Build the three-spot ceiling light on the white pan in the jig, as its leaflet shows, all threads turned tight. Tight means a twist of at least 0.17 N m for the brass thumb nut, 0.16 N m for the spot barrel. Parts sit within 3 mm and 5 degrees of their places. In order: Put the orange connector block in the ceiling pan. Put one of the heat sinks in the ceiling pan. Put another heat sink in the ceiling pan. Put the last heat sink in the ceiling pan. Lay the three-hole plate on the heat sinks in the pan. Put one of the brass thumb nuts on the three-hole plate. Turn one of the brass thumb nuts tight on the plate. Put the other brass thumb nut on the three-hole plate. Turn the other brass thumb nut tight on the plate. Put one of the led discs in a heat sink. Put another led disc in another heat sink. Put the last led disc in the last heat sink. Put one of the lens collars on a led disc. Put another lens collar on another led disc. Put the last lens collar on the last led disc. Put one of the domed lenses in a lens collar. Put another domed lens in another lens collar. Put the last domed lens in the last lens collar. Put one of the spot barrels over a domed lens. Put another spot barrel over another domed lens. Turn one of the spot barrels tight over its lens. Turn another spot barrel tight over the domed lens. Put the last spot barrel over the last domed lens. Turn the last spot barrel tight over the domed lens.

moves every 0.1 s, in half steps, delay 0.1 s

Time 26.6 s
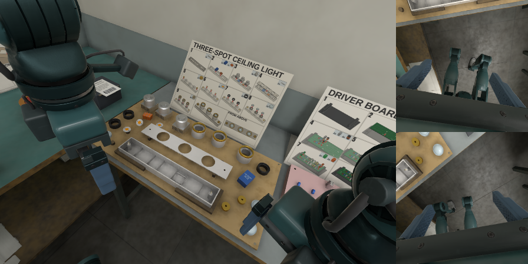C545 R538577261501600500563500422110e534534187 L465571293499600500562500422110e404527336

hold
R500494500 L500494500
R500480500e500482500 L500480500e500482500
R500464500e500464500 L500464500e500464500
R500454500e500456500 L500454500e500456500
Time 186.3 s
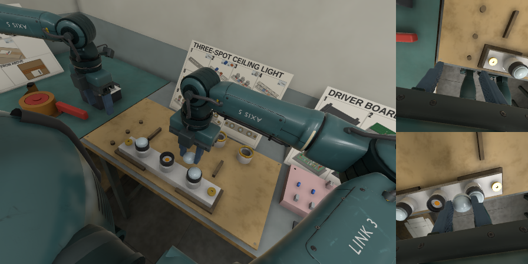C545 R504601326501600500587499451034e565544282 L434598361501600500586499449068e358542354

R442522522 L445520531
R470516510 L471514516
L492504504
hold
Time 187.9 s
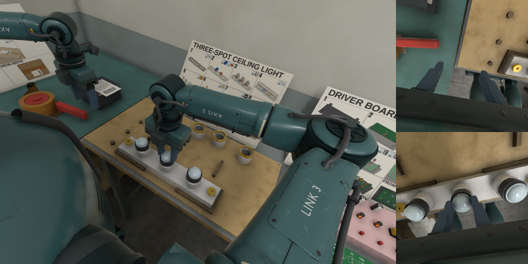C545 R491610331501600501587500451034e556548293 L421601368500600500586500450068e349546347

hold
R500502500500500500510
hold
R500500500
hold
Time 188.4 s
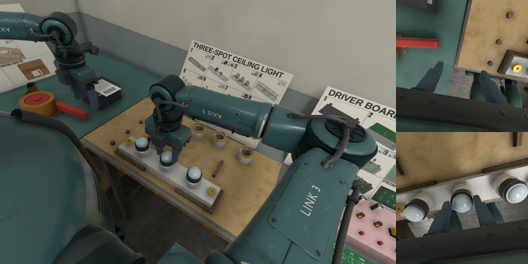C545 R491610331501600501587500451044e556548293 L421601368500600500586500450068e349546347

R502488504
R506466509
R517460530500500500524
R532476564
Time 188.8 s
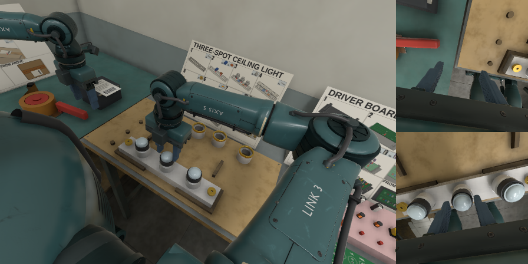C545 R491606332501600501587500451044e556546293 L421601369500600500586500450068e349546347

R546494586
R549506591
R548512593
R548518593
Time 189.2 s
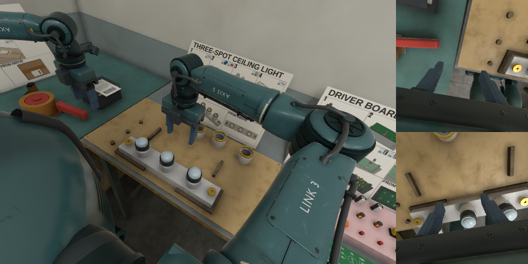C545 R500604348500600500587500451068e553546295 L421601369500600500586500450068e349546347

R548524593
R548530590
R540534577
R530538557
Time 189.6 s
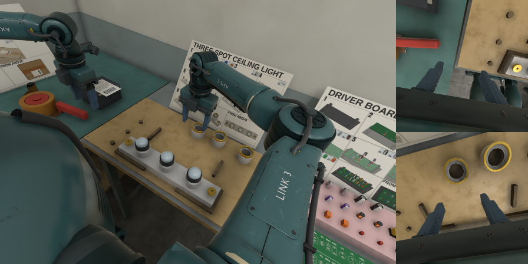C545 R511608368500600500587500451068e545551301 L421601368500600500586500450068e349546347

R518530536
R506516515
hold
hold
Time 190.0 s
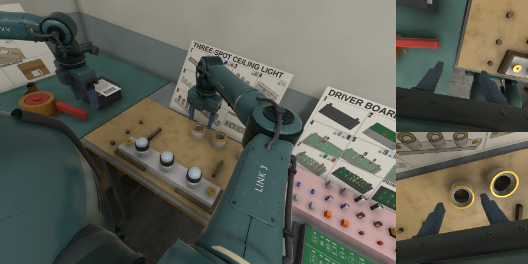C545 R516614377500600500587500451068e538554305 L421601369500600500586500450068e349546347

hold
R500516500
R500532500
R500540500
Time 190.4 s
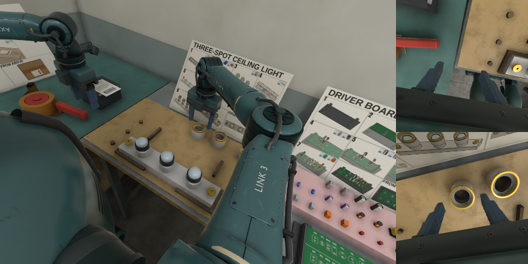C545 R515615377500600501587500451068e539555305 L421601368500600500586500450068e349546347

R500540500
R500532500
R500524500
R500512500
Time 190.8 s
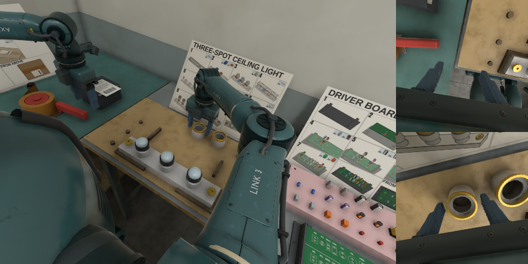C545 R515624377500600500587500451068e538559305 L421601369500600500586500450068e349546347

R500506500
hold
hold
R499500502500500500460
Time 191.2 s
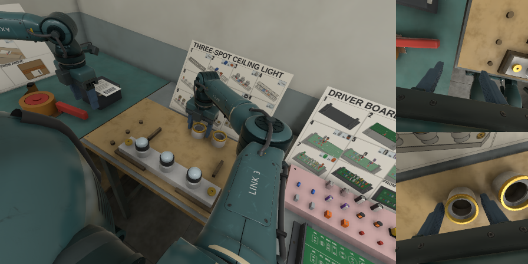C545 R516625377500600501587500451068e537560305 L421601368500600500586500450068e349546347

R500500500500502500460
R500500500500502500460
R500500500500500500460
R500500500500498500490
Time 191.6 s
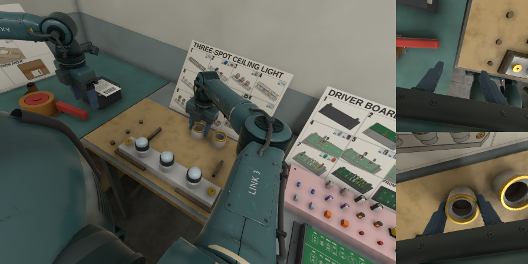C545 R516625377500600501587500450053e537560305 L421601368500600500586500450068e349546347

R500500500500500500490
R500500500500500500490
hold
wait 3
R498474499
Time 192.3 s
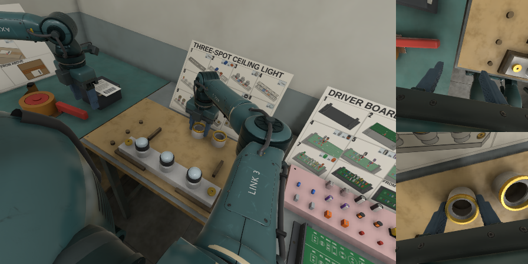C545 R516625377500600501587500451053e537560305 L421601368500600500586500450068e349546347

R495448496
R482426487 L500500500
R466418472
R447424458
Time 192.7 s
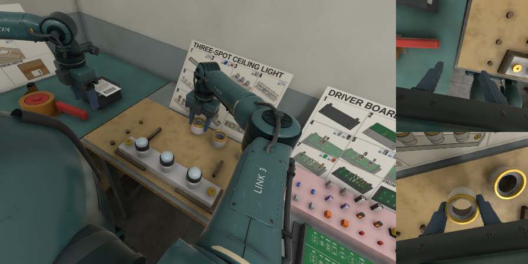C545 R514616375500600501587500451053e539555305 L421601369500600500586500450068e349546347

R434438448
R423452443e509466492
R419466438e500468497
R414478434
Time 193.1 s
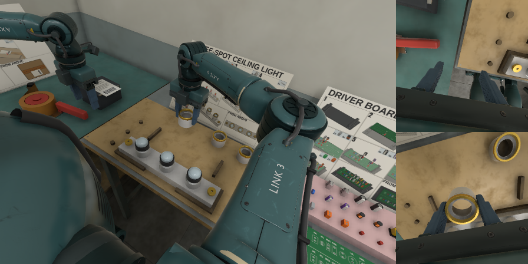C545 R500602365501600501587500451053e543546302 L422601369500600500586500450068e349546347

R413488433
R413494436
R418506439
R434518448
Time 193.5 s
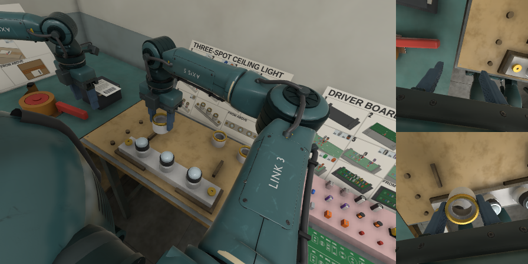C545 R481598350501600501587500451053e540543304 L421601369500600500586500450068e349546347

R455524464
R476516482
hold
R500500500
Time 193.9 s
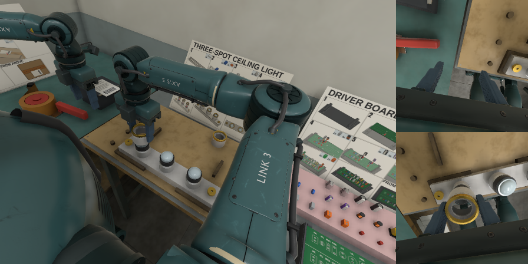C545 R470602342501600501587500451053e536544306 L421601369500600500586500450068e349546347

hold
hold
R500504500
R500508500
R500510500
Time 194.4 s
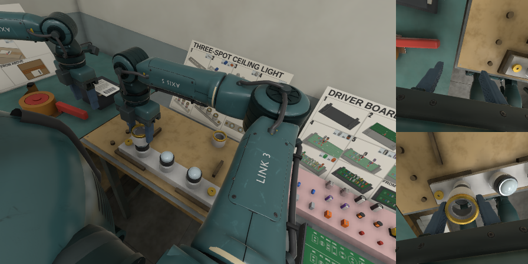C545 R470603342501600501587500451053e536544306 L421601369500600500586500450068e349546347

R500510500
R500512500
R500512500
R500510500
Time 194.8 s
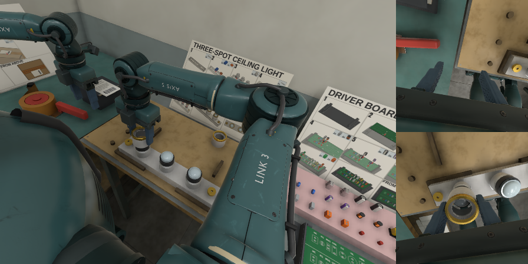C545 R470606342501600501587500451053e536546306 L421601369500600500586500450068e349546347

R500508500
R500510500
R500510500
R500510500
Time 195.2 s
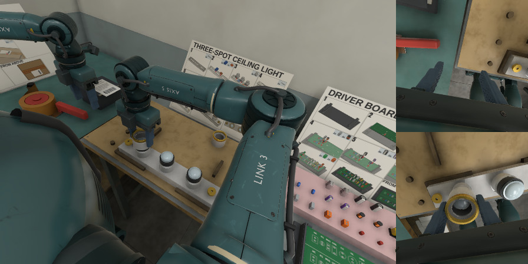C545 R470608342501600501587500451053e536547306 L421601369500600500586500450068e349546347

R500510500
R500510500
R500510500
R500510500
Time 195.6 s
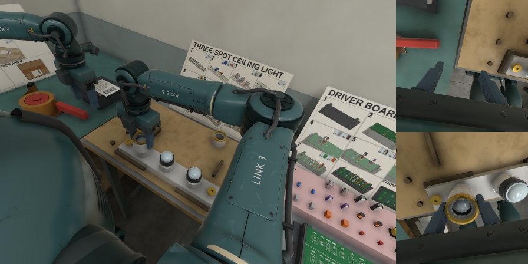C545 R470610342501600501587500451053e536548306 L421601369500600500586500450068e349546347

R500508500
R500504500
R500502500
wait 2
R500502500502500501510
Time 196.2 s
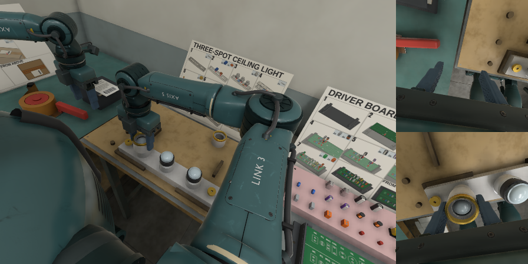C545 R470611342501600501587500451053e536549306 L421601369500600500586500450068e349546347

R500502500502500501508
R500502500500500500500
hold
hold
hold
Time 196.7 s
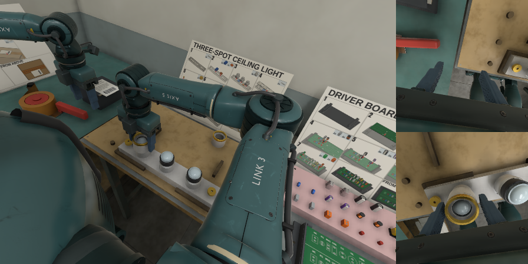C545 R470612342500600501587500451063e536549306 L421601369500600500586500450068e349546347

R500484500 L512498494
R500456500 L533496482
R523444502 L555492469
R562454506 L575490459
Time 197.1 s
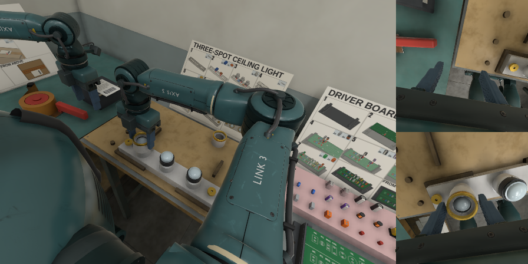C545 R470607342500600501587500451061e536547306 L425600367500600500586500450068e351545349

R594470510500500500507 L587490453
R606484511 L588492451e583468546
R610492512 L590492449e591468542
R610500512 L588494451e595474536
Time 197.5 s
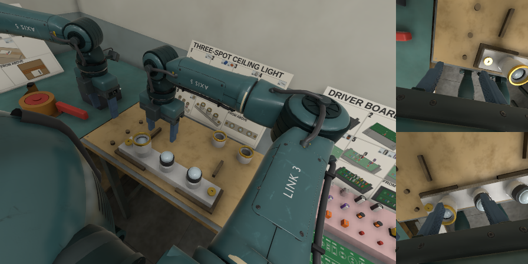C545 R488600344500600502587501451068e549543298 L442598357499600500586501449068e367539359

R610504512 L588498451e597478530
R609506514 L586502451e601482522
R612508513 L577512457e593494516
R610512512 L555522469e568500508
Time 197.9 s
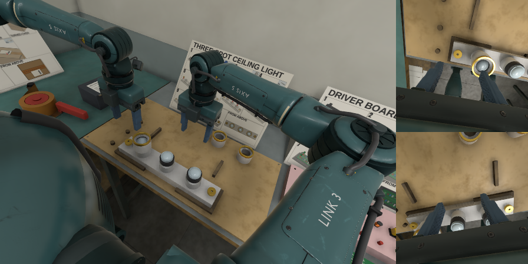C545 R513600347500600501587501451068e560545288 L462598345499600500586501450068e390534366

R608516512 L533522482e538506506
R608518512 L513510492e516504502
R608524512
R606532511 L500500500
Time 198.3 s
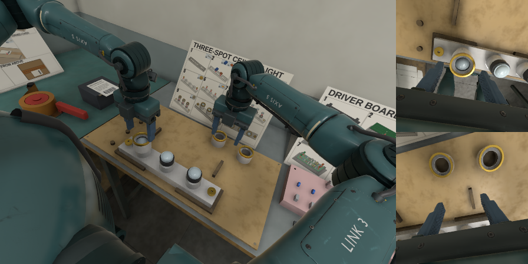C545 R537603350500600501587501451068e567547280 L470601340500600500586500450068e401534367

R589540511
R561546508
R534538505
R513518502
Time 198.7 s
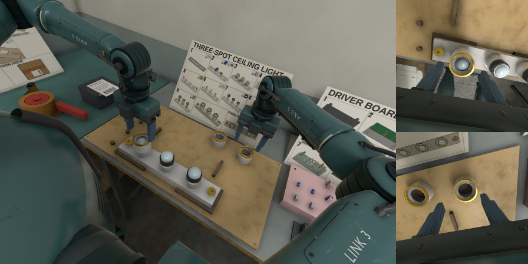C545 R556612352500600501587501451068e569552277 L470601340500600500586500450068e400534367

hold
R498500499
hold
R500508500 L500508500
